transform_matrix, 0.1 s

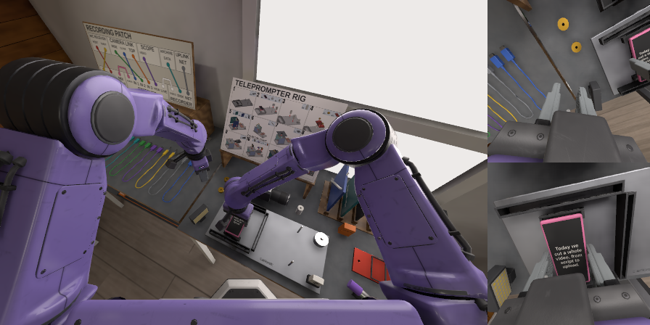R 385 19 851, 0 0 -100, -43 -90 0, 57. L 520 159 957, -1 1 -100, -91 -43 0, 29. Base. Head 0 52. Camera 126 0 1529, 62 0 -78, 0 -100 0
right matrix: 0.904 -0.428 0.002 0.385 -0.428 -0.904 0.003 0.019 0.000 -0.003 -1.000 0.851; gripper: 0.057
left matrix: 0.425 -0.905 -0.006 0.520 -0.905 -0.425 0.007 0.159 -0.009 0.002 -1.000 0.957; gripper: 0.029
base: 0.000 0.000 0.000
head: 0.000 0.899

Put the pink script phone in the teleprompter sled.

right matrix: 0.904 -0.427 0.002 0.385 -0.427 -0.904 0.002 0.019 0.001 -0.003 -1.000 0.849; gripper: 0.047
left matrix: 0.425 -0.905 -0.006 0.520 -0.905 -0.425 0.007 0.159 -0.009 0.003 -1.000 0.957
base: 0.000 0.000 -0.001
